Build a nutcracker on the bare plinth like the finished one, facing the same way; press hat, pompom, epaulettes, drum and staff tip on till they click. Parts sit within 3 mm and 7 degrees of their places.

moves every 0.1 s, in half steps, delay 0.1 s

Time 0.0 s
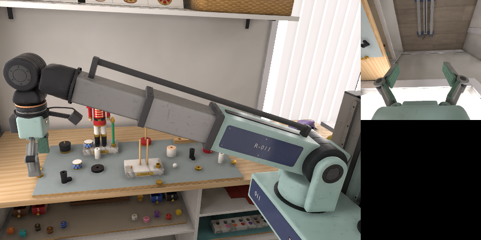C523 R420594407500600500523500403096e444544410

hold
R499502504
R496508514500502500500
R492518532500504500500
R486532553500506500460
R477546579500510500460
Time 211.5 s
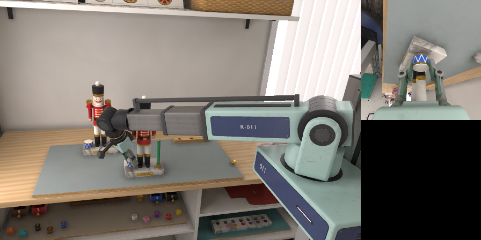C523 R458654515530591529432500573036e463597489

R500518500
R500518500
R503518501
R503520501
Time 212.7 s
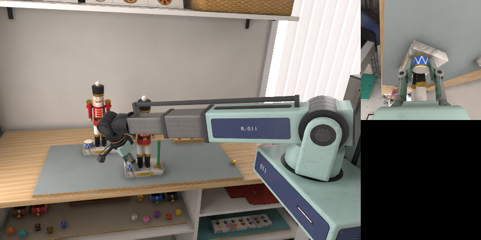C523 R458657515530591529432499573036e463600489

hold
R503510501
R500502500
R500500500
R500500500498500501510
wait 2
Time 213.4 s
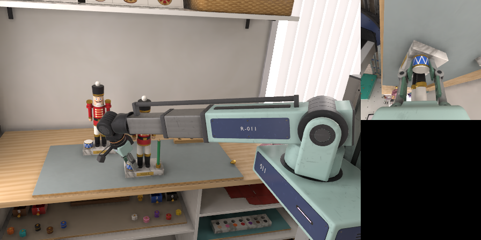C523 R458657515530591529432499573037e463600489

hold
hold
hold
R500490500
R500478500
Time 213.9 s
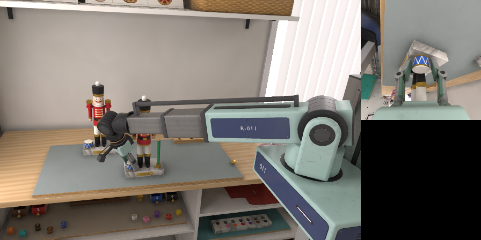C523 R458657515530591528432500573046e463600489

R500452500
R500428500
R500396500
R500368500
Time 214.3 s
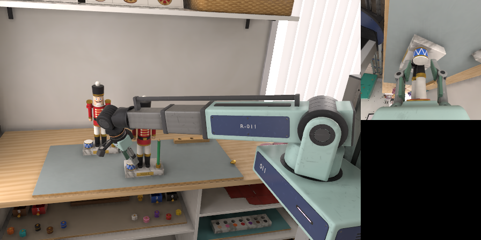C523 R458650515530591528432500573046e463595489

R502348499
R502336499
R502330499
R500328500
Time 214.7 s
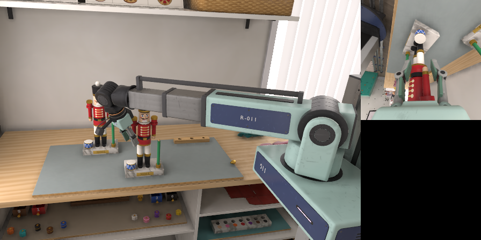C523 R458626515530591528432500573046e464576489

R500326500
R500328500
R500336500
R500350500
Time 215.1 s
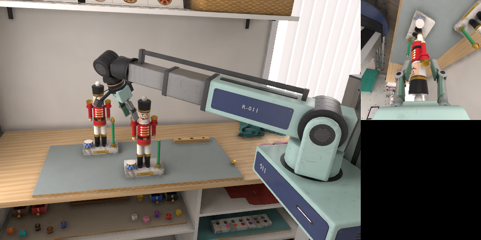C523 R458599515530591528432499573046e464553489

R500374500
R500396500
R500424500
R500448500
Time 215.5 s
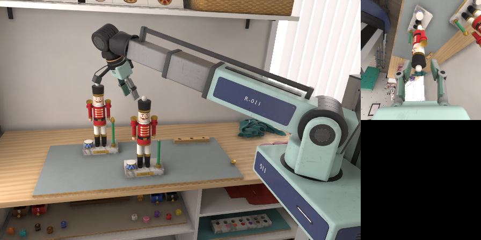C523 R458579515530591528432500573046e464535489

R500472500
hold
hold
hold
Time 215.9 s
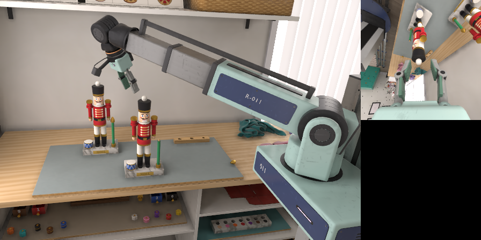C523 R458574515530591528432500573046e463529489

hold
B496500500
B483500500
B467500500
R507496502500500500500 B455500500
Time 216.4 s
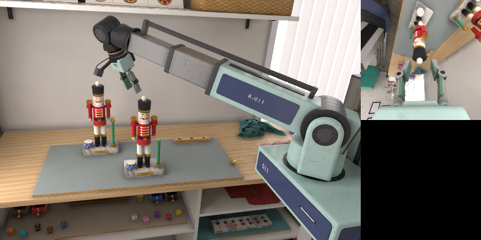C523 R462575516530591529432500573046e466529490

B452500500
R500500500 B458500500
B472500500
B489500500
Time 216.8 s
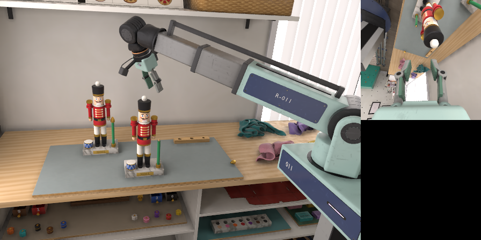C523 R481574520530591528432500573046e484529494

hold
hold
hold
hold
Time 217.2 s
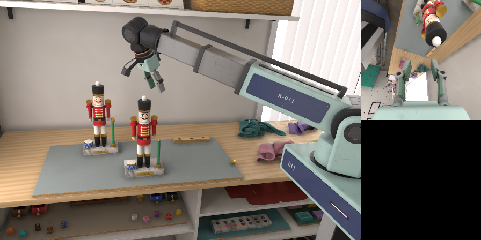C523 R482574521530591529432500573046e487529494

hold
R507506502498498501500
R514512504499494503500
R530526507496484506500
R544540511494476506500
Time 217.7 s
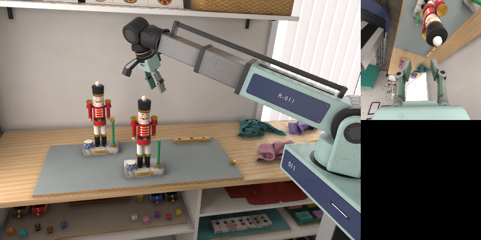C523 R483575521530591528431500572046e488529495

R560554516489462510500
R571566519483452512487
R579572523479440513500
R583574521475432514500
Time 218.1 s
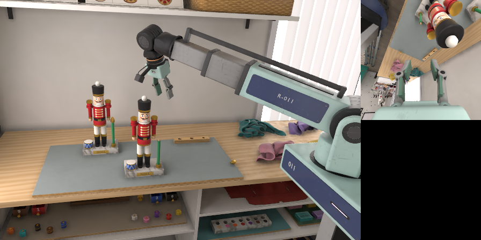C523 R491583523521594528420500559046e501535496

R580572520473428513500
R578570519470424512500
R576568519467422509500
R575566518466420505500
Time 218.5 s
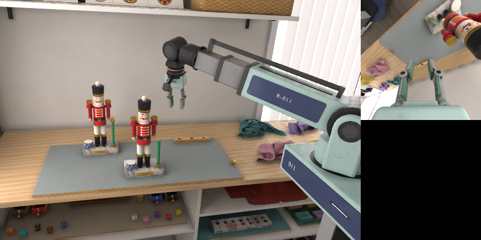C523 R503594526505598518403500526033e521543502

R575564518466420500500
R573562516467420496500
R573562516466418492500
R573562516467418488500
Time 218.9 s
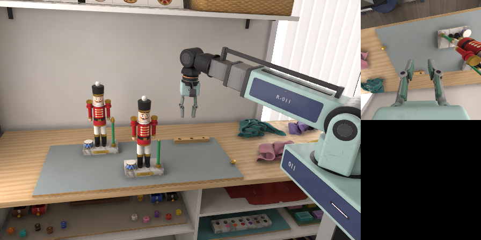C523 R515604529500600501401500483033e534551512

R573562516468418485500
R573560516471418482500
R573560518472416478500
R575560518475416475500
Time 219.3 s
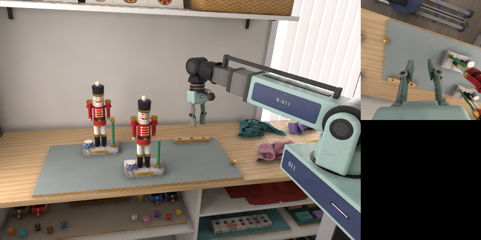C523 R526614532510598486418500442033e538560522

R576560519478418471500
R576560521482418470500
R578562521486418469500
R579564523487420466500
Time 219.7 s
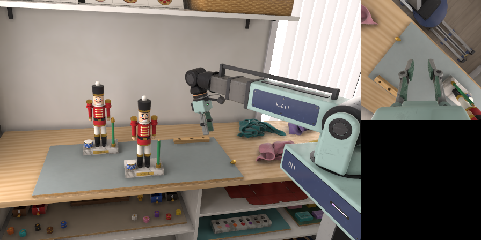C523 R538624535531593483451500413033e537570526

R579564523491420467500
R581566524495422466500
R584568525500422466500
R585570527502426468500
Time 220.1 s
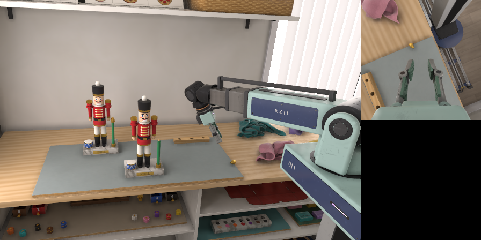C523 R551634539552585496492500400033e538582523

R580570526505432471500
R573570525506440475500
R561568520506450481500
R547562516506462485500
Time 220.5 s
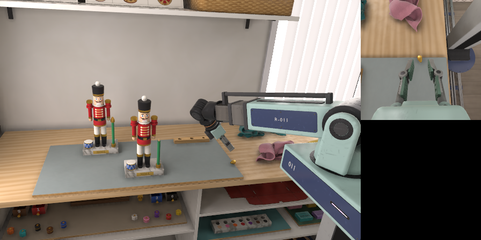C523 R563645543563576519530500404033e545596515

R530550509505474490500
R516536505504482494500
R507522502
hold
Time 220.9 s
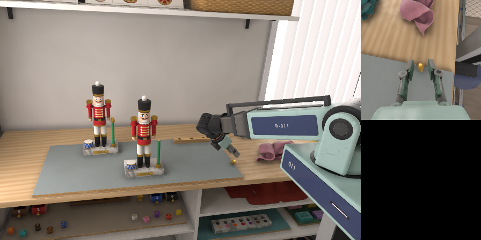C523 R570654545563570532546500411033e550605510

hold
hold
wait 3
R500508500498500501500
R501520502499500503500
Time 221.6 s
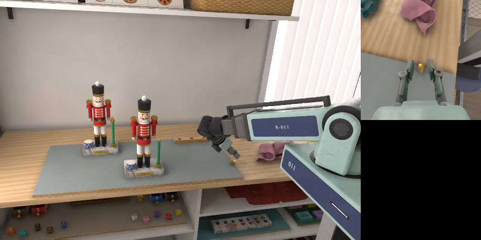C523 R570655545563570534548500412033e550606509

R501536502497500503500
R499548503
R498546501499500503500
R498538501
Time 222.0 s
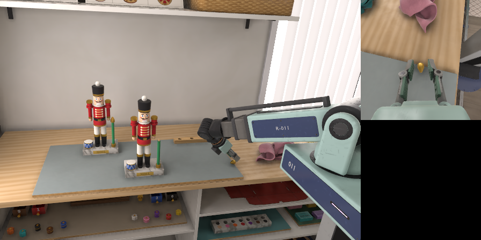C523 R570660545562571533548500412033e551609510

R500524500
hold
hold
hold
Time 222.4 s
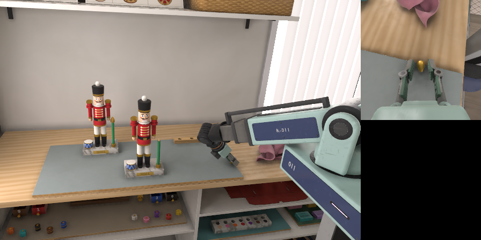C523 R570665546561572533548500412033e551613510

R499500498500500500466
hold
hold
R500500500
hold
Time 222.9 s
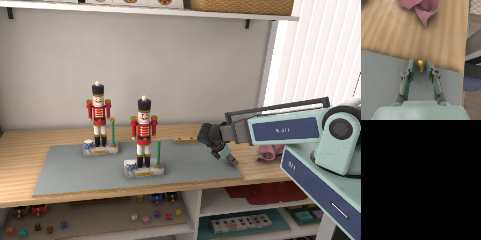C523 R570665545561572533548500412018e551613510

hold
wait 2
R500490500
R498478501499500503500
R491458497496504508500
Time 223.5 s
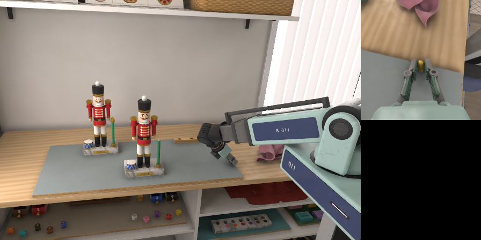C523 R570664545561572533548500412018e550613510

R476440491492508515500
R450432483487514525500
R426430474484520535500
R408436469481524544500
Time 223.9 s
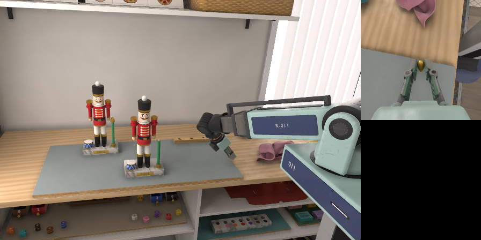C523 R565655544556578527544500410018e550604511

R398442466480528549500
R394448465480528555500
R394452465483530556500
R396454465484532560500
